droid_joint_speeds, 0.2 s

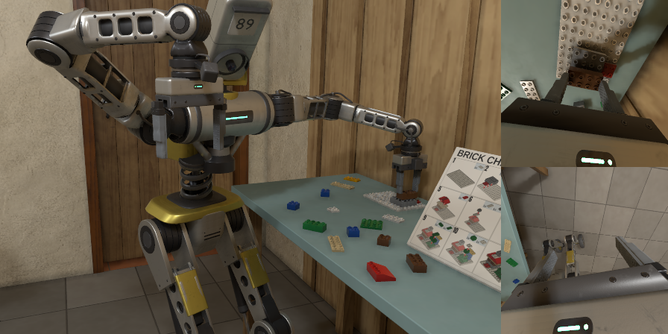R joints -13 128 30 104 -51 92 -151, 369 -321 344, 0 0 -100, 0 -100 0, 110. L joints 98 102 -109 80 -89 78 -41, 264 639 66, 0 0 -100, 33 94 0, 57. Torso joints 352. Base. Camera 1036 -780 497, -72 65 -23, 67 74 1

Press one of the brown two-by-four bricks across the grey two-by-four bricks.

[0.00, 0.00, 0.00, 0.00, 0.00, 0.00, 0.00, 0.00, -0.02, -0.03, -0.04, -0.03, 0.03, -0.06, -0.01, 0.58, 0.000, 0.000, 0.000, 0.00]
